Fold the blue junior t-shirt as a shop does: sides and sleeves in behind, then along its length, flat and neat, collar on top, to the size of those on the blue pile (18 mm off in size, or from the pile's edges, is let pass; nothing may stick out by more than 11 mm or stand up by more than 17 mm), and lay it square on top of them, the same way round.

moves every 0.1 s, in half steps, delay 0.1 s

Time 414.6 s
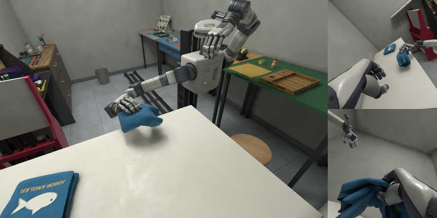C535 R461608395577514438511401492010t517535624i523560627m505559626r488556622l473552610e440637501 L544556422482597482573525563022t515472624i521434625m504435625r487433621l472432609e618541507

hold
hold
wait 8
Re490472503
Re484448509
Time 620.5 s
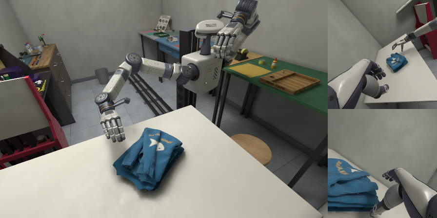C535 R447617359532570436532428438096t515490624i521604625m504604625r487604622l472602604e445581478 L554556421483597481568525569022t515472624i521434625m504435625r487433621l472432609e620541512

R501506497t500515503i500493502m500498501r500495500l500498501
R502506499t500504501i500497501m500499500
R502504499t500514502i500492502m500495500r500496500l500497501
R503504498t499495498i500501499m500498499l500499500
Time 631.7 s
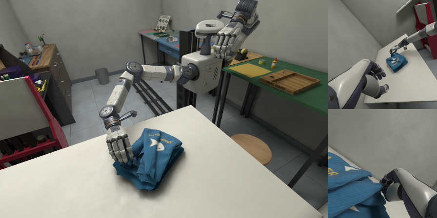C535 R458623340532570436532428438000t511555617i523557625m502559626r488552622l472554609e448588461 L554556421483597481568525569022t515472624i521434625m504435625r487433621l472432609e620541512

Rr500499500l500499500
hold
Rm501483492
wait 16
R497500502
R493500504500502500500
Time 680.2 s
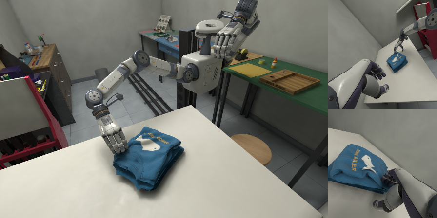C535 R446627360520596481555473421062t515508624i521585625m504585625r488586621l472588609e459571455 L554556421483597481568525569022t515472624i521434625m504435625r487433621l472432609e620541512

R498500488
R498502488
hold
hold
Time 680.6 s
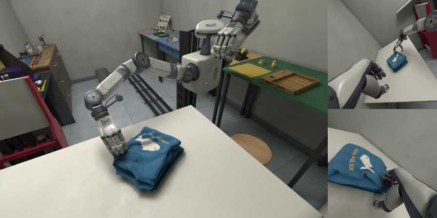C535 R445627358520596481555473421062t515508624i521585625m504585625r488586621l472588609e459572452 L554556421483597481568525569022t515472624i521434625m504435625r487433621l472432609e620541512

hold
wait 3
R500502500
R499504498
R498506497
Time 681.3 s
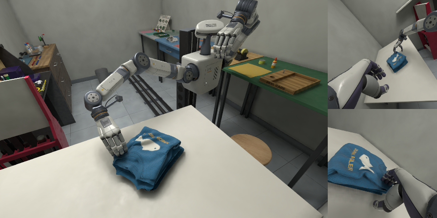C535 R445627357520596481555473421062t515508624i521585625m504585625r488586621l472588609e459573452 L554556421483597481568525569022t515472624i521434625m504435625r487433621l472432609e620541512

R499504494
R498502492
R497500490
R497502490
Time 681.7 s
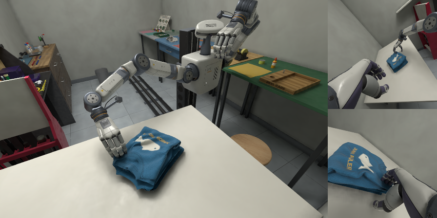C535 R445627356520596481555473421062t515508624i521585625m504585625r488586621l472588609e459574451 L554556421483597481568525569022t515472624i521434625m504435625r487433621l472432609e620541512

R499500489
R498500492
hold
hold
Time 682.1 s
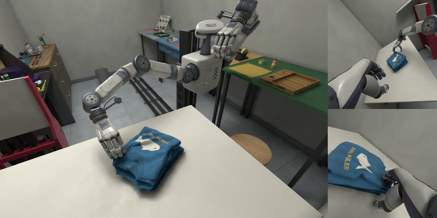C535 R445627354520596481555473421062t515508624i521585625m504585625r488586621l472588609e459576449 L554556421483597481568525569022t515472624i521434625m504435625r487433621l472432609e620541512

hold
R499502498
R499502494
R498502492
R495500491
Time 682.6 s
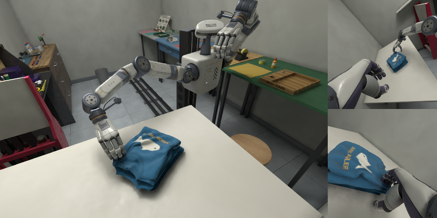C535 R444628354520596481555473421062t515508624i521585625m504585625r488586621l472588609e459576449 L554556421483597481568525569022t515472624i521434625m504435625r487433621l472432609e620541512

R495500491
R495500491
hold
hold
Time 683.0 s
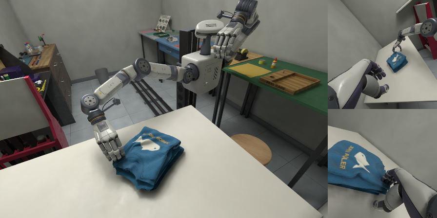C535 R444628352520596481555473421062t515508624i521585625m504585625r488586621l472588609e460578447 L554556421483597481568525569022t515472624i521434625m504435625r487433621l472432609e620541512

hold
R500488500497500504500
R500476500496500505500
R502464499495500507500
R503462498497502506500
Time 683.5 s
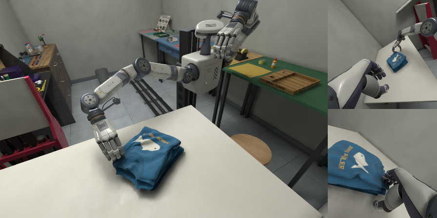C535 R443626352519596480556473422062t515508624i521585625m504585625r488586621l472588609e460577447 L554556421483597481568525569022t515472624i521434625m504435625r487433621l472432609e620541512

R505460493497504504500
R509462488499506503500
R514460476501512502500
R521462468503516501500
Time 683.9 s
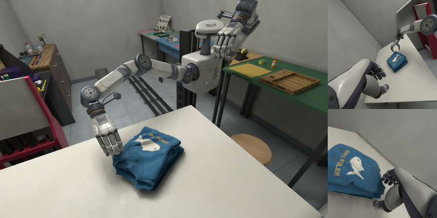C535 R444619351515596478555473421062t515508624i521585625m504585625r488586621l472588609e462573448 L554556421483597481568525569022t515472624i521434625m504435625r487433621l472432609e620541512

R524472461503520501500
R526482460501520502500
R529492458501522502500
R532492455503522501500
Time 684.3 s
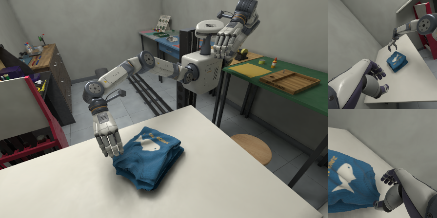C535 R448613344512597478546475415062t515508624i521585625m504585625r488586621l472588609e467569445 L554556421483597481568525569022t515472624i521434625m504435625r487433621l472432609e620541512

R535494453503522501500
R537494452503522501500
R539496451501524502500
R541498450501524502500
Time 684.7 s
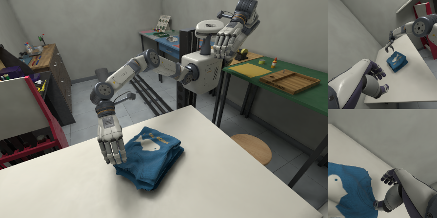C535 R454612336508597478533477409062t515508624i521585625m504585625r488586621l472588609e473565441 L554556421483597481568525569022t515472624i521434625m504435625r487433621l472432609e620541512

R542498452501522502500
R542500452502522499500
R542502452500522500500e561496461
R542504452500524500500e563500460
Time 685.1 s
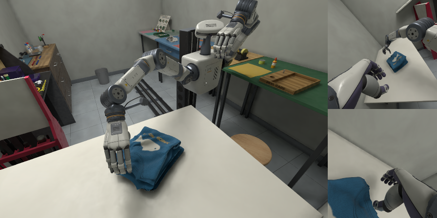C535 R462612327504598479519478404062t515508624i521585625m504585625r488586621l472588609e483563435 L554556421483597481568525569022t515472624i521434625m504435625r487433621l472432609e620541512

R543506453501522502500
R541508454503522501500
R538510458500520500500
R534512463500518500500
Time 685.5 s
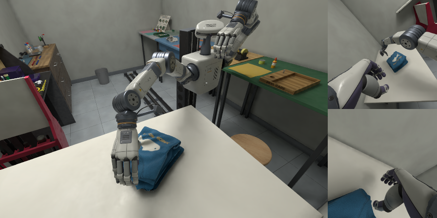C535 R470613318501598479505479402062t515508624i521585625m504585625r488586621l472588609e494565427 L555556421483597481568525569022t515472624i521434625m504435625r487433621l472432609e620541512

R527512471500514500500
R521516477500512500500
R515524482500510500500
R513532486500508500500
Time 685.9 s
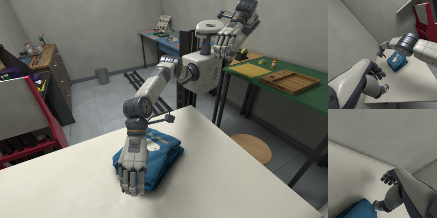C535 R475615312499598480495480402062t515508624i521585625m504585625r488586621l472588609e501568422 L554556421483597481568525569022t515472624i521434625m504435625r487433621l472432609e620541512

R510536490500506500500
R507534492500506500500
R504524495
hold
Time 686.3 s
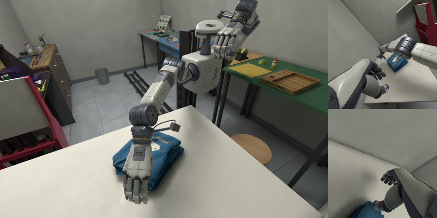C535 R477621309498598480490480403062t515508624i521585625m504585625r488586621l472588609e504570420 L554556421483597481568525569022t515472624i521434625m504435625r487433621l472432609e620541512

hold
hold
R500508500504500500500
R500516500506500499500
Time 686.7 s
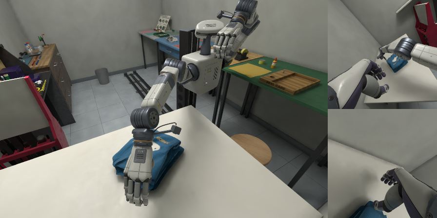C535 R477623309498598480490480403062t515508624i521585625m504585625r488586621l472588609e505571420 L554556421483597481568525569022t515472624i521434625m504435625r487433621l472432609e620541512

R500522500509500500500
R500518500506500499500
R500512500
R500508500
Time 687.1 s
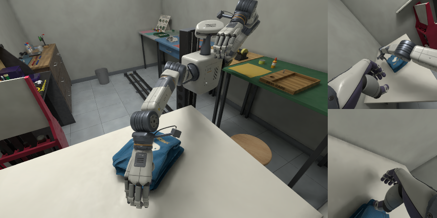C535 R477626309498599485490485402062t515508624i521585625m504585625r488586621l472588609e505574418 L554556421483597481568525569022t515472624i521434625m504435625r487433621l472432609e620541512

R499506498
R497506495
R496506493
R495506491t500499500
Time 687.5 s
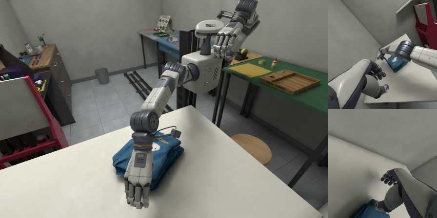C535 R477626309498599485490485402062t515508624i521585625m504585625r488586621l472588609e505575417 L554556421483597481568525569022t515472624i521434625m504435625r487433621l472432609e620541512

R495506491
R493506492
Rt500502500
hold
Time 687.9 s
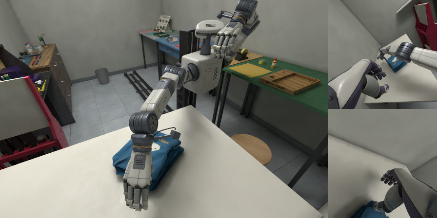C535 R477626308498599485490485402064t516506624i521585625m504585625r488586621l472588609e504578416 L555556421483597481568525569022t515472624i521434625m504435625r487433621l472432609e620541512

Rt499503501
hold
Rt499503501
R497506495t499503500
R496504493
Rt498503500
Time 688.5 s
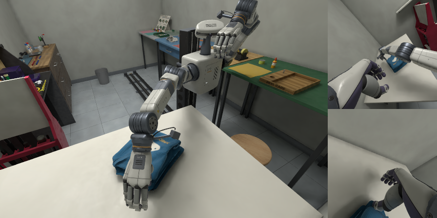C535 R477626308498599485490485402063t516508625i521585625m504585625r488586621l472588609e504579416 L555556421483597481568525569022t515472624i521434625m504435625r487433621l472432609e620541512

R494502494t498503500
R494502494
R495502491
R497502495t500500499
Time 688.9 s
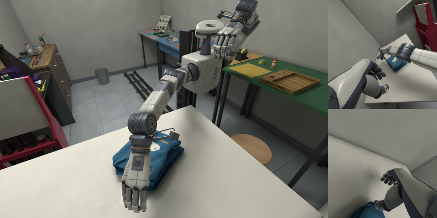C535 R476627307498599485490485402061t514510625i521585625m504585625r488586621l472588609e503581416 L554556421483597481568525569022t515472624i521434625m504435625r487433621l472432609e620541512

hold
Rt501498500
Rt501498500
hold
R500498500t501497500i500502500m500502500r500502500l500502500
R500484500496500500500
